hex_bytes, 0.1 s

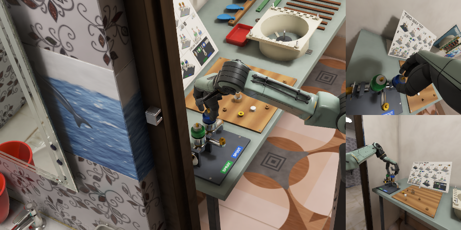R -17 1202 1283, -2 100 5, -42 -5 91, 33, tips 19 30 149, 31 82 150, 8 82 150, -13 48 79. Camera 1347, -7 68 73, 99 10 0

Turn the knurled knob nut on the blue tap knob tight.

7FB80780080080F69AB88800800800800800800800800800800800800
